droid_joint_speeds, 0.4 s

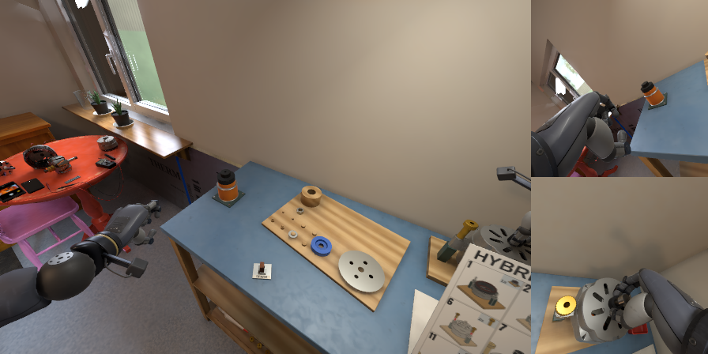R joints 102 100 -102 101 52 -79 75, 392 -662 186, 1 0 -100, 33 -94 0, 19, tips 15 29 124, 24 64 125, 6 63 125, -10 43 56, -22 42 51. L joints 63 75 -84 129 -4 -42 87, 539 242 177, 56 -12 -82, -80 18 -57, 16, tips 17 -25 106, 17 -68 108, 6 -44 74, -10 -40 66, -22 -39 60. Torso joints 752. Base. Camera 137 -9 618, 79 -8 -60, -10 -99 0

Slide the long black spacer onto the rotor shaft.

[-0.01, 0.00, -0.01, 0.00, -0.01, 0.02, 0.01, 0.95, -0.003, -0.004, 0.000, 0.002, -0.001, -0.002, 0.000, 0.004, 0.001, 0.000, 0.000, 0.000, 0.000, 0.000, 0.000, 0.00, 0.00, 0.00, 0.00, 0.00, 0.00, 0.00, 0.84, 0.000, 0.000, 0.000, 0.000, 0.000, 0.000, 0.000, 0.000, 0.000, 0.000, 0.000, 0.000, 0.000, 0.000, 0.000, 0.000, 0.000, 0.000, 0.000]
